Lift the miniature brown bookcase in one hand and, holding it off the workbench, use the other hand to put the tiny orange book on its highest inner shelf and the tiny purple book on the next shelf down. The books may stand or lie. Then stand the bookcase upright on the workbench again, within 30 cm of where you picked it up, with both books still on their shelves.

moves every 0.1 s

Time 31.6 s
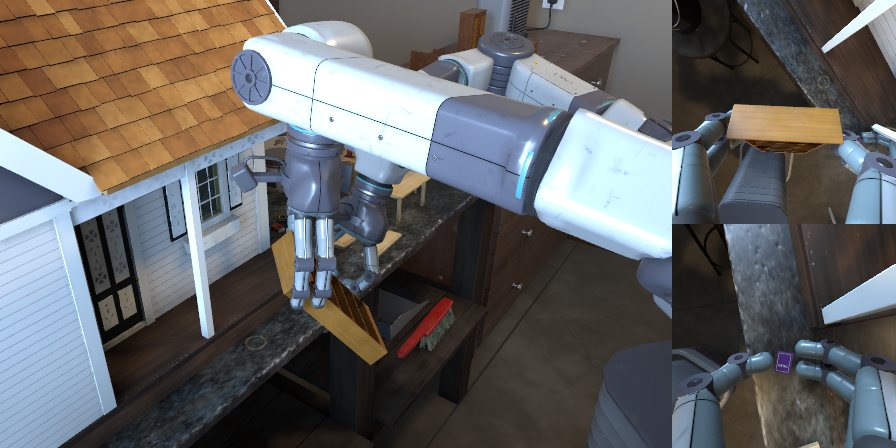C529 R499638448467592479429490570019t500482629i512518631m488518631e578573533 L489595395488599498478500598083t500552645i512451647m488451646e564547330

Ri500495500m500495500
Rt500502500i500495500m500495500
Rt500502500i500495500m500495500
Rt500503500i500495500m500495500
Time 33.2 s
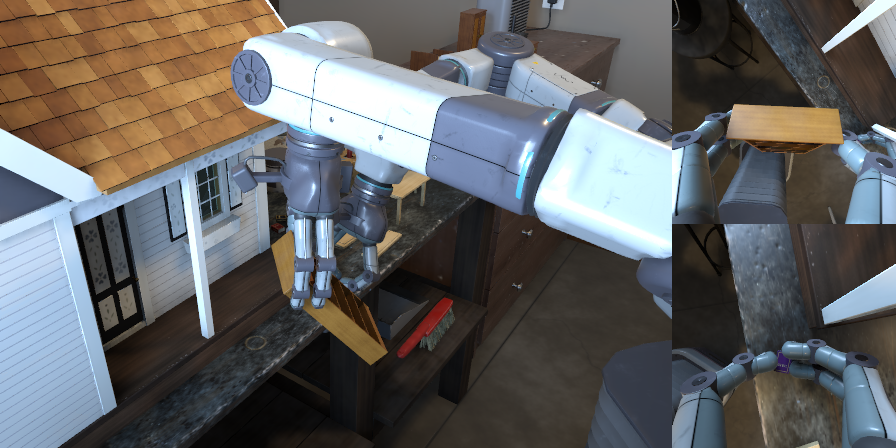C529 R499637448467592479429490570007t500485630i512506629m488512631e578573533 L489595395488599498478500598083t500552645i512451647m488451646e564547330

R502490497499500501500
R503485493499501504500e499502500
R504480486498503508500e500499500
R506476480496504511500
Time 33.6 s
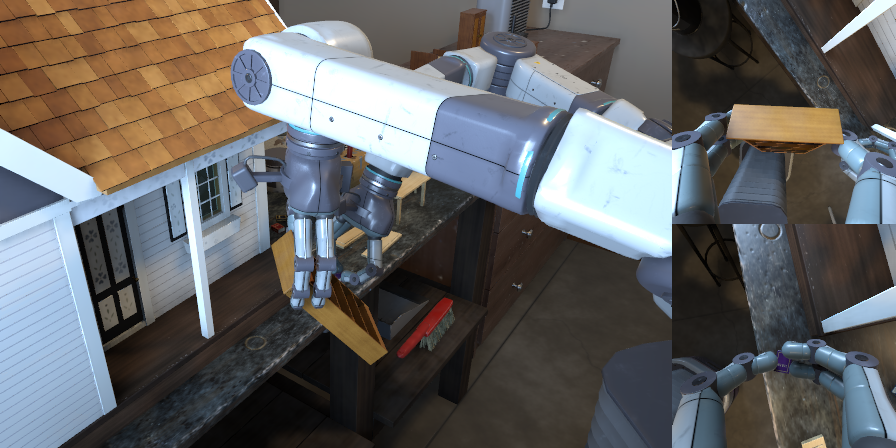C529 R500632445461589478431487571007t500485630i512506629m488512631e578573533 L489595395488599498478500598083t500552645i512451647m488451646e564547330

R507472475495505513500
R507469471494506515500
R507469470494506516500
R508469470494506516500
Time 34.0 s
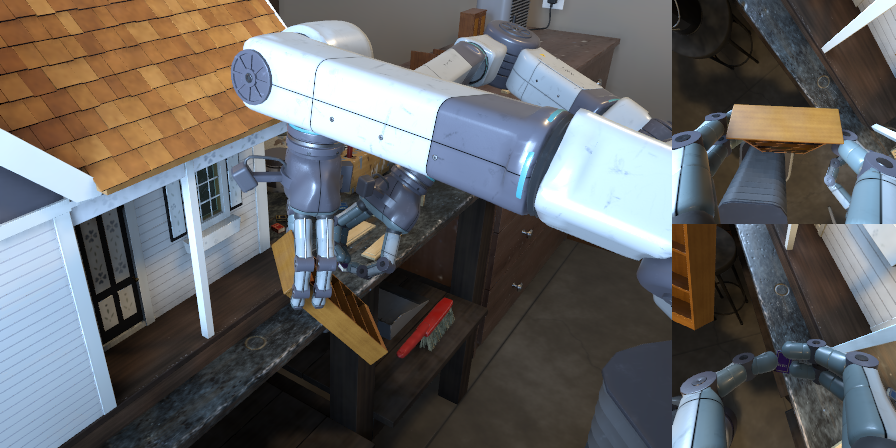C529 R502618432439575475442479579007t500485630i512506629m488512631e578568532 L489595395488599498478500598083t500552645i512451647m488451646e564547330

R508470471494506516500e489483488
R507470470494506516500e486481486
R506472470494506516500e482478479
R505473468494506516500
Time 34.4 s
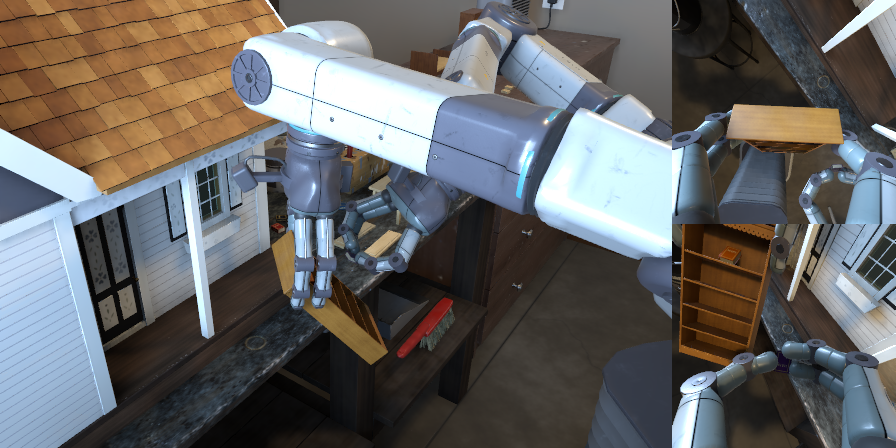C529 R504607421423558475453475585007t500485630i512506629m488512631e573559525 L489595395488599498478500598083t500552645i512451647m488451646e564547331

R501476465494506516500
R496480464495505515500
R493485463495504513500e471481456
R491488465496504511500e471489456
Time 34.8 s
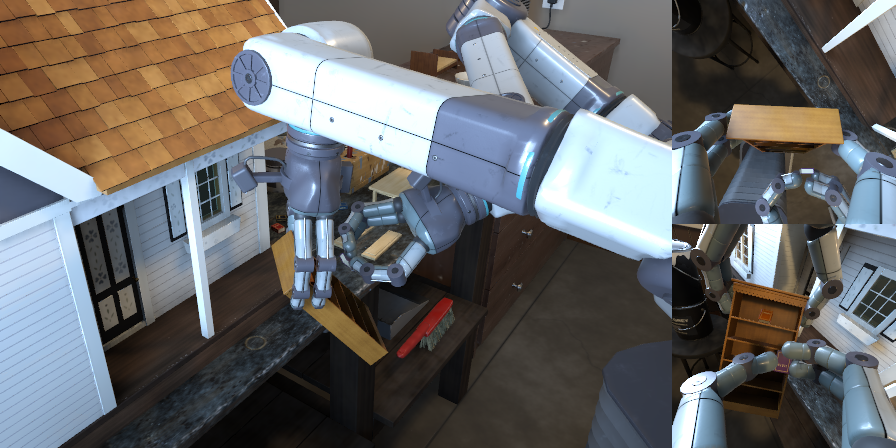C529 R502598403410536477467473591007t500485630i512506629m488512631e562548508 L489595394488599498478500598083t500552645i512451647m488451646e564547331

R493492474497503508500e479493466
R496495483498502506500e487496477
R499496493
R501498498
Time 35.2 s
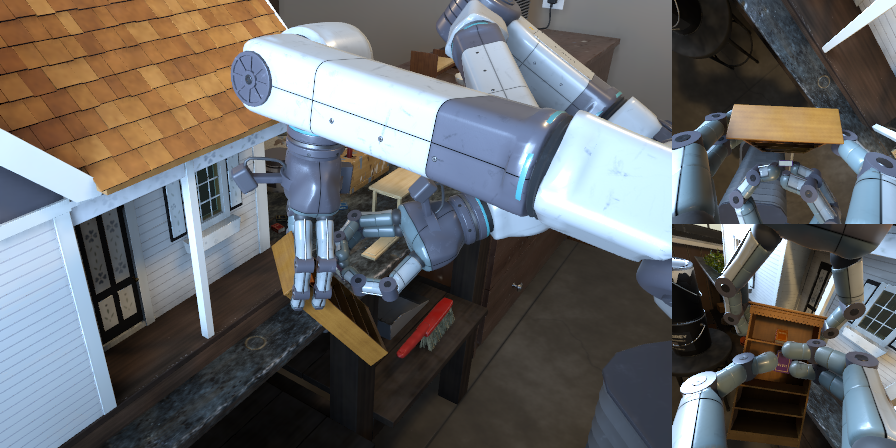C529 R500596397407530479471474592007t500485630i512506629m488512631e556545498 L489595394488599498478500598083t500552645i512451647m488451646e564547331

hold
hold
R500500498
R498502497
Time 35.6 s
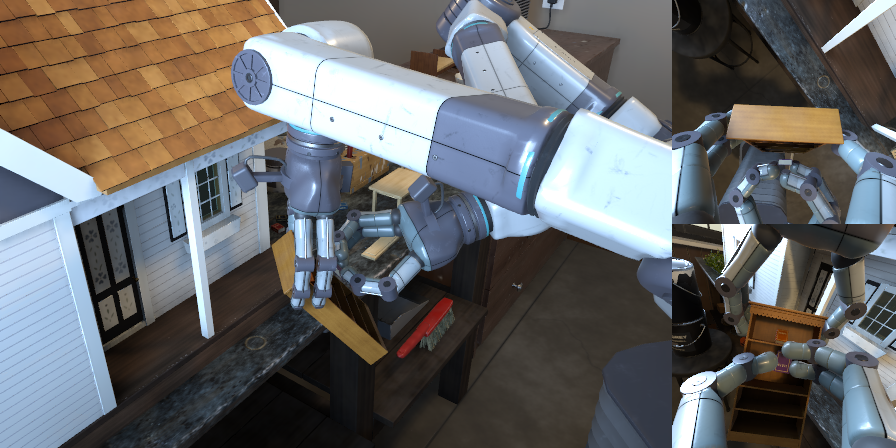C529 R499596397407529479471474592007t500485630i512506629m488512631e556545497 L489595395488599498478500598083t500552645i512451647m488451646e564547331

R495503496e493507497
R494504496e491511498
R494504497e491513499
R495503498e492513499
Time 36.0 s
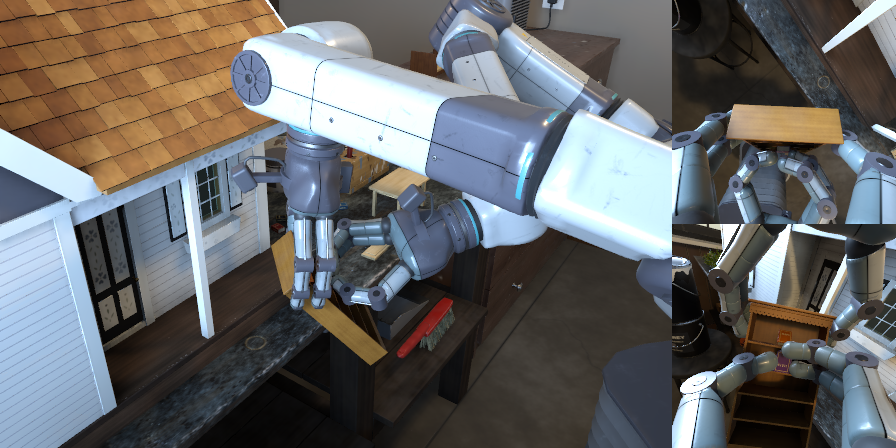C529 R497598396407530479471474592007t500485630i512506629m488512631e553549497 L489595395488599498478500598083t500552645i512451647m488451646e564547331

R497502499e494510499 L502498499
R499501499t500502499m500495498
Rt500501500m500498499
R501499499t500499500i500501500m500501500
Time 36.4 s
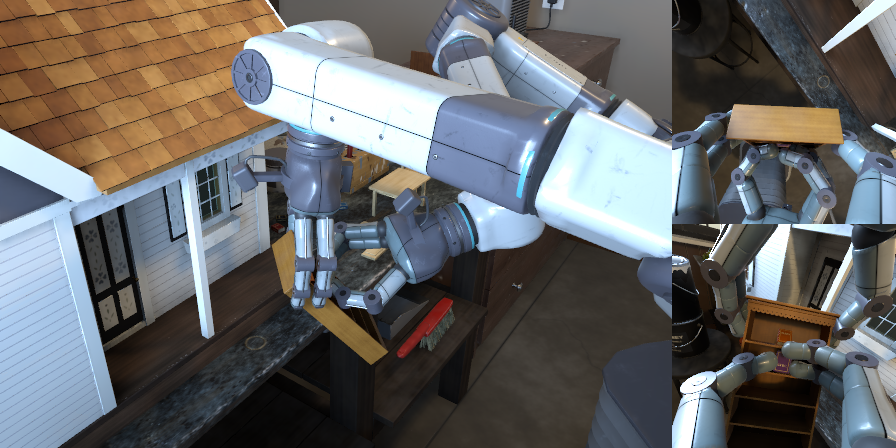C529 R495600396407529479471474592007t500485630i512506629m488512631e552551497 L489595395488599498478500598083t500552645i512451647m488451646e564547331

Ri500502500m500502500
Rt500498500i500503500m500503500
Rt500495500i500509501m500505500
Rt500497499i500509501
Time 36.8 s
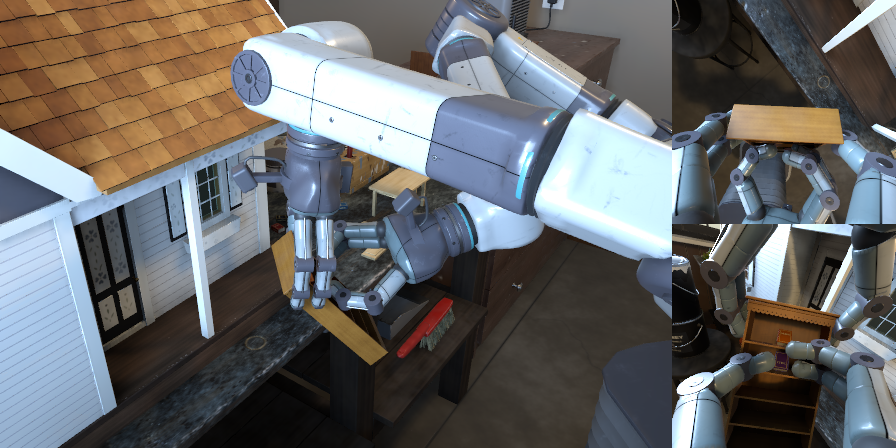C529 R495600396407529479471474592015t500482630i512512630m488516631e552551497 L489595394488599498478500598083t500552645i512451647m488451646e564547331

Ri500507501m500503499
hold
hold
hold
hold
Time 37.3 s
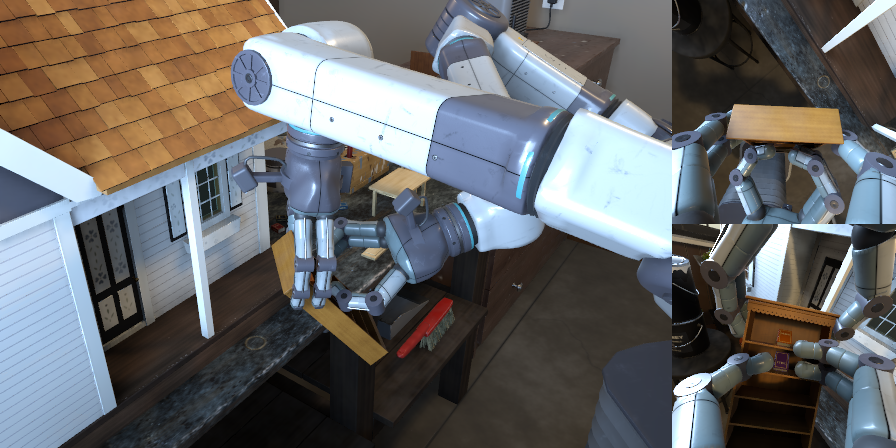C529 R495600396407529479471474592019t500481629i512517630m488518630e552551497 L489595394488599498478500598083t500552645i512451647m488451646e564547331

R503497499
R506495500
R509492501
R512489504
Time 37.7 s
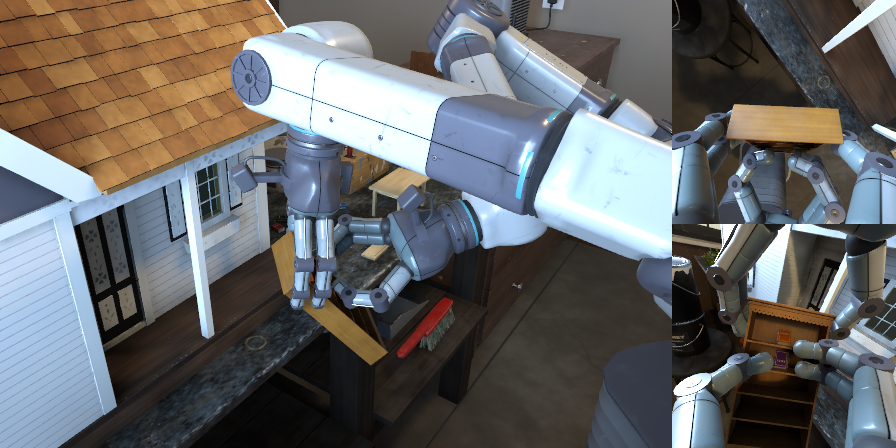C529 R497598396407529479471474592019t500481629i512517630m488518630e553550497 L489595394488599498478500598083t500552645i512451647m488451646e564547331

R515486510 L500499499500502501500
R516485515 L498499498501504503500
R515485519 L495499497502507506500
R512486520 L491500497502510509500
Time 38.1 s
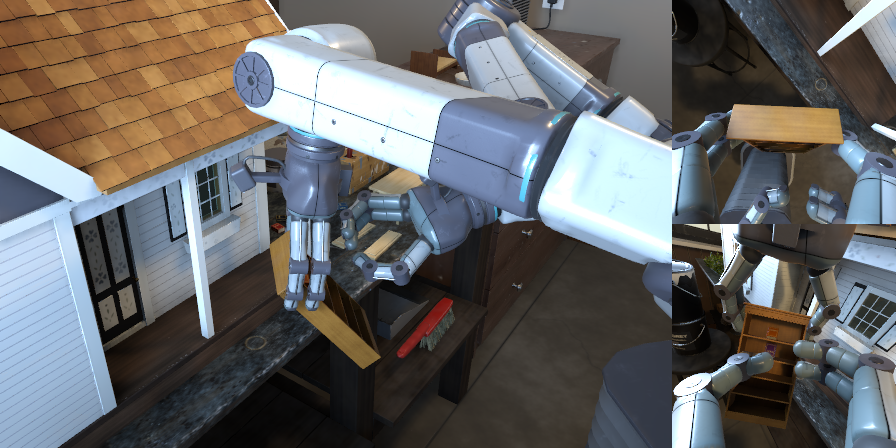C529 R503593403407529479471474592019t500481629i512517630m488518630e559548505 L488595394484599500485498599083t500552645i512451647m488451646e565547328

R509489516e512506520 L489501496502512510500
R506492511e507507513 L488501495502514511500
R503496504 L487501495502514512500
L487501495503514512500
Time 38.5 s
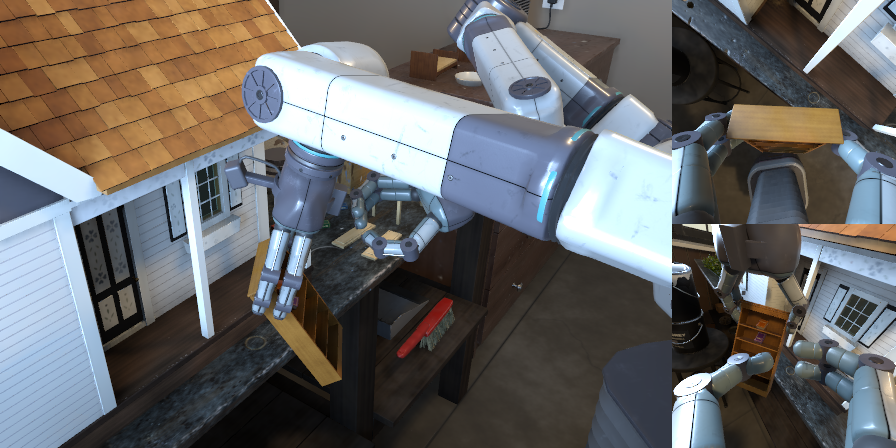C529 R505590408407530479471474592019t500481629i512517630m488518630e563550511 L481596393469595507505494600083t500552645i512451647m488451646e565547321

R501498499 L488500495503514511500
L488500495502514511500
L487501496502514512500
L487501496503514512500
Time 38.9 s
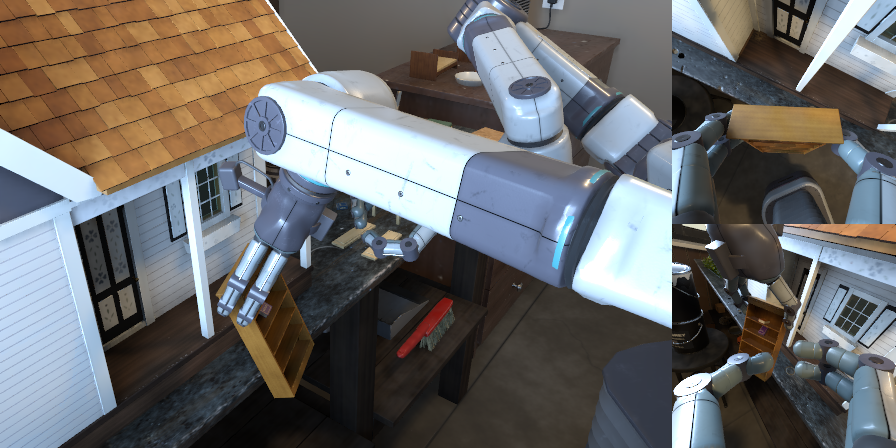C529 R505590408407529479471474592019t500481629i512517630m488518630e564550511 L475597392456588518527494596083t500552645i512451647m488451646e566549312

L487501495503514512500
L487501495502514511500
L487501495502514511500
L487502496503513511500
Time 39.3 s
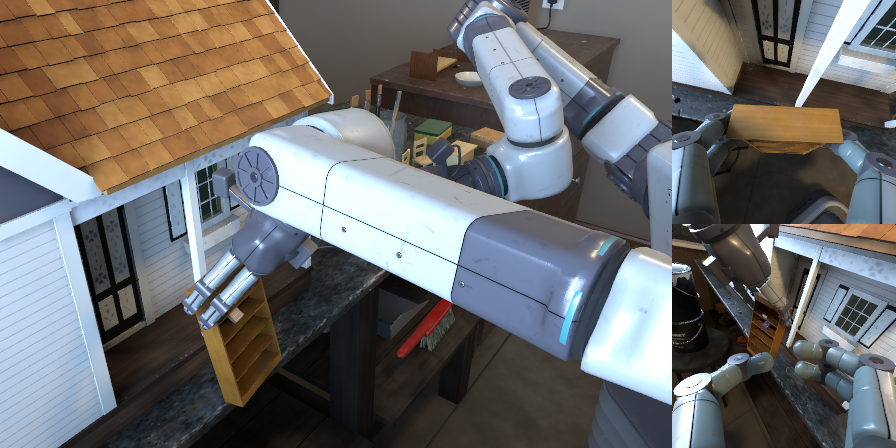C529 R505590408407529479471474592019t500481629i512517630m488518630e564550511 L468598390447579531548497588083t500552645i512451647m488451646e566555304

L488503497503512510500
L490504498502510508500
L492506500501506505500
L494507501501503503500e496509502
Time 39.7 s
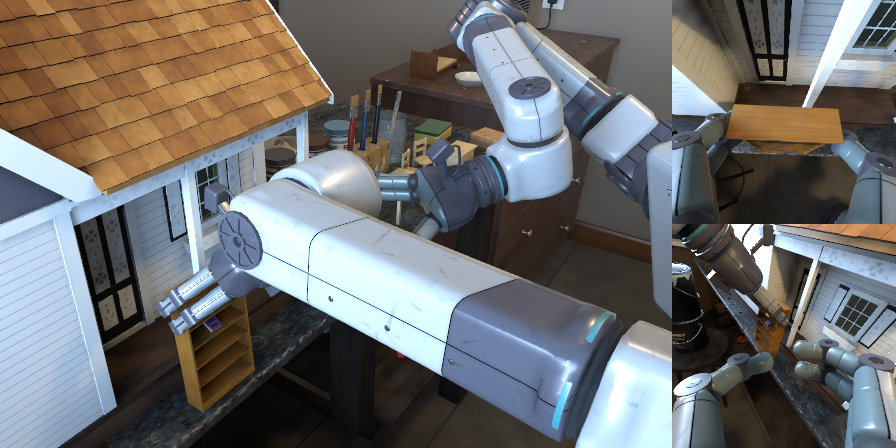C529 R505590408407530479471473592019t500481629i512517630m488518630e564550511 L463601390443571541560501580083t500552645i512451647m488451646e564562300

L498506502
L500504501
L501503500
hold
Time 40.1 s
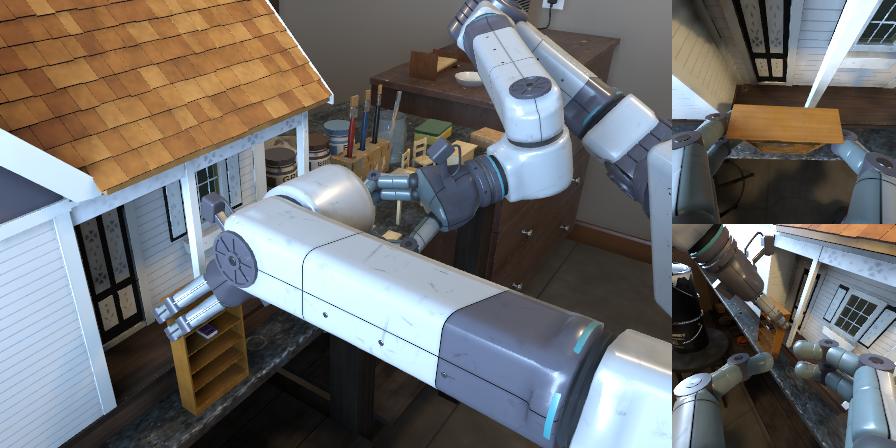C529 R506590408407529479471474592019t500481629i512517630m488518630e564550511 L462603390443570542561502579083t500552645i512451647m488451646e564563300

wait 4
Lt500494501i500505500m500505500
Lt500501500i500500501m500500501
Li500499500m500499500
Lt500501500i500499500m500498500
Lt500502500i500498500m500498500
Lt500503500i500497500m500497500
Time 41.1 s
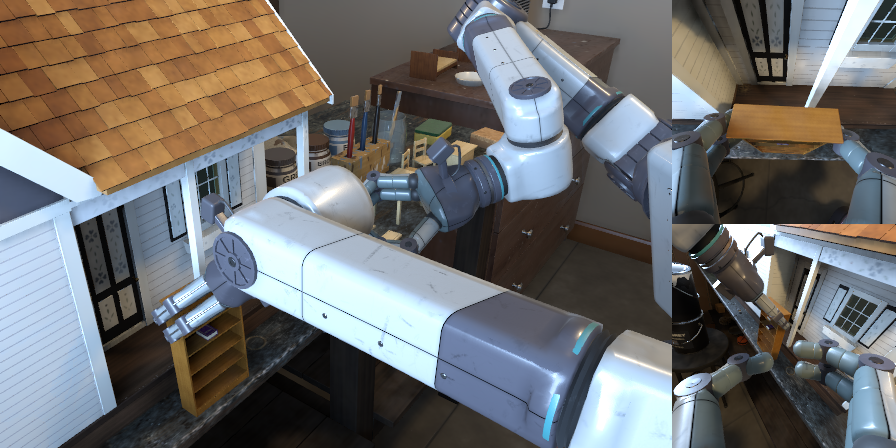C529 R505590408407529479471474592019t500481629i512517630m488518630e564550511 L462603390443570542561502579089t500554645i512449647m488449647e564563300

Lt500508500i500491500m500492500
Lt500509500i500490500m500490500
Lt500506500
hold
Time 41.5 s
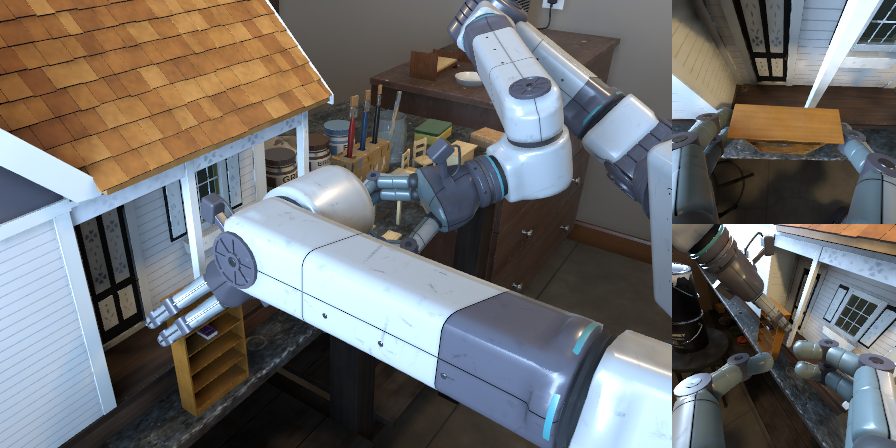C529 R505590408407529479471474592019t500481629i512517630m488518630e564550511 L462603390443570542561502579107t500563646i512439647m488439647e564563300

hold
hold
hold
hold
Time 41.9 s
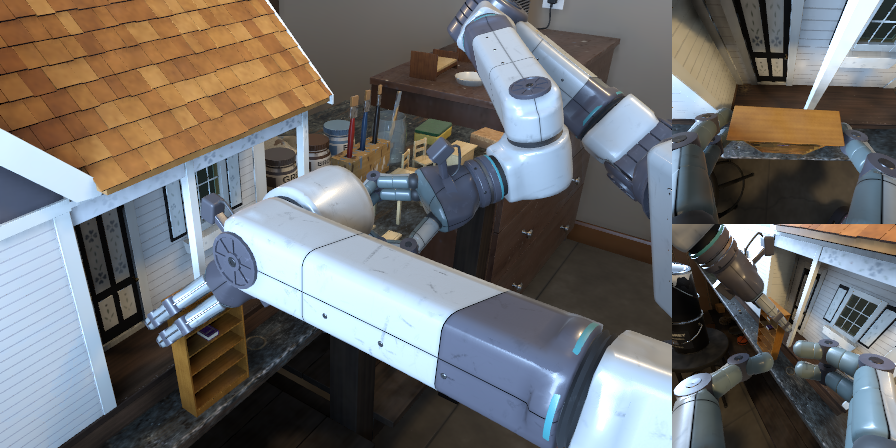C529 R505590408407529479471474592019t500481629i512517630m488518630e564550511 L462603390443570542561502579107t500563645i512438647m488439647e564563300

L502499499
L504498498
L507496495
L512494491
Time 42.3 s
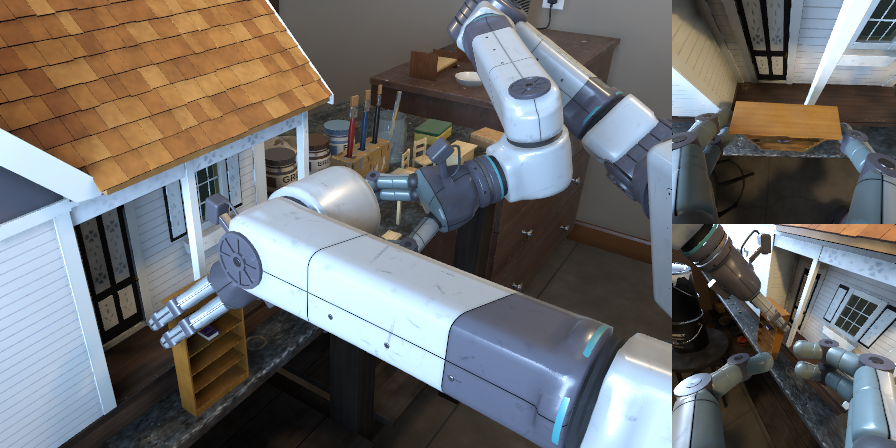C529 R505590408407530479471474592019t500481629i512517630m488518630e564550511 L463603390443570542561502579107t500563645i512438647m488439647e565562299

L518494486
L524494481
L529495477
L533496474
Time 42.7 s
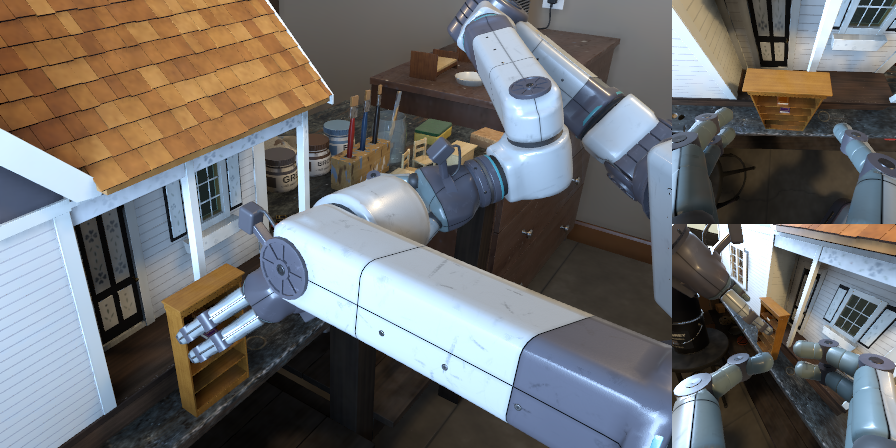C529 R505590408407529479471474592019t500481629i512517630m488518630e564550511 L474601381443570542561502580107t500563645i512438647m488439647e571560289

L534496474
L532497476
L525498481e519499479
L517498487
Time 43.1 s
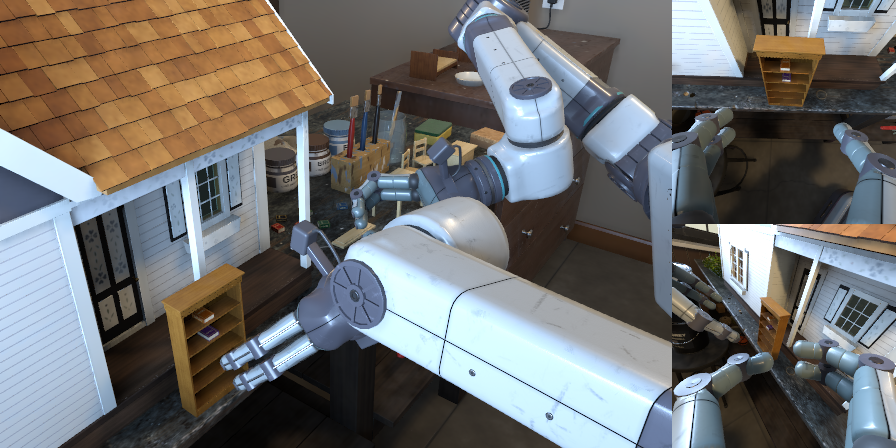C529 R506590408407530479471473592019t500481629i512517630m488518630e563550511 L486601371442570542561502580107t500563645i512438647m488439647e582559277

L509498494
L504498498
hold
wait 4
L501499501
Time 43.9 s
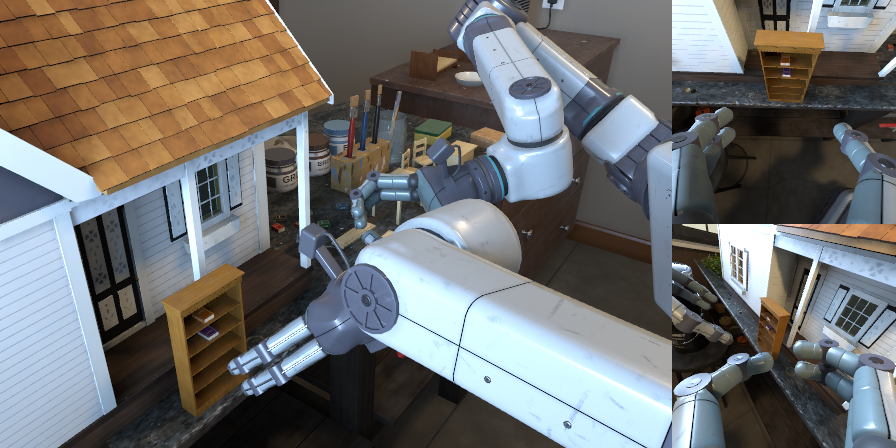C529 R505590408407529479471473592019t500481629i512517630m488518630e563550511 L488601370443570542561502579107t500563645i512438647m488439647e583559275

hold
hold
L501498500
hold
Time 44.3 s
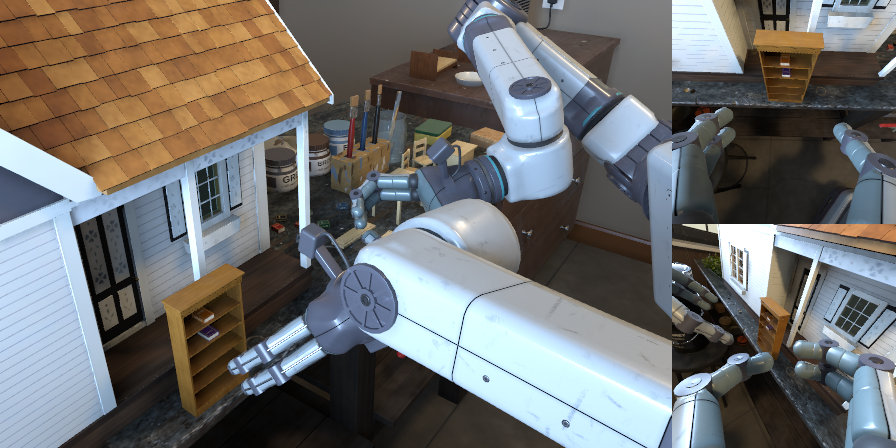C529 R505590408407529479471473592019t500481629i512517630m488518630e563550511 L487601371443570542561502579107t500563645i512438647m488439647e583559275

hold
hold
hold
hold
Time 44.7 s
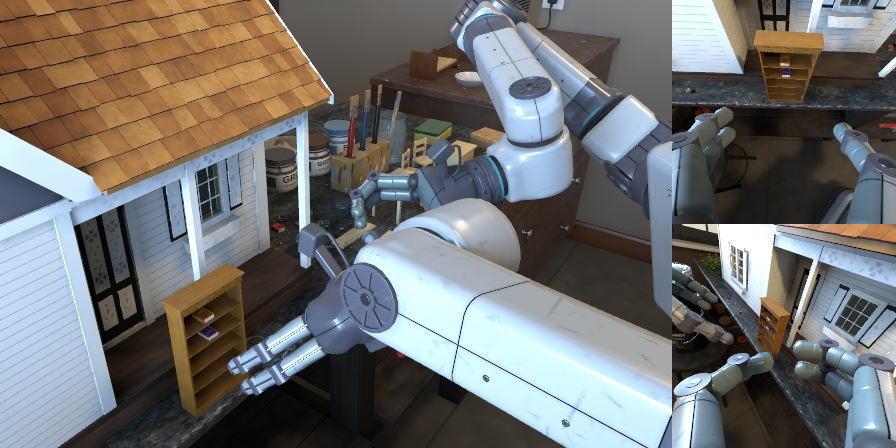C529 R505590408407529479471473592019t500481629i512517630m488518630e563550511 L487601371443570542561502579107t500563645i512438647m488439647e583559275

done
